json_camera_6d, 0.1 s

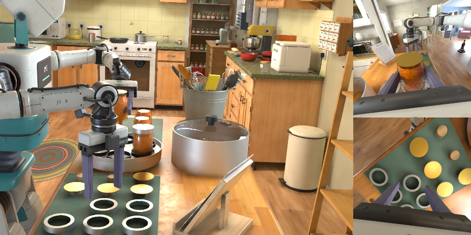R -196 191 1144, -5 97 26, 67 -16 73, 87. L -203 -25 1444, 5 58 -82, -100 -3 -8, 71. Camera 561, 5 -96 -26
{"right": {"position": [-0.196, 0.191, 1.144], "rotation": [-0.743, -0.205, 0.638, 0.668, -0.161, 0.726], "gripper": 0.087}, "left": {"position": [-0.203, -0.025, 1.444], "rotation": [0.068, -0.817, -0.572, -0.996, -0.026, -0.081], "gripper": 0.071}}

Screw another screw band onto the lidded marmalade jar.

{"right": {"position": [-0.197, 0.196, 1.146], "rotation": [-0.742, -0.205, 0.638, 0.669, -0.161, 0.726], "gripper": 0.087}, "left": {"position": [-0.203, -0.026, 1.444], "rotation": [0.067, -0.818, -0.571, -0.996, -0.024, -0.082], "gripper": 0.061}}
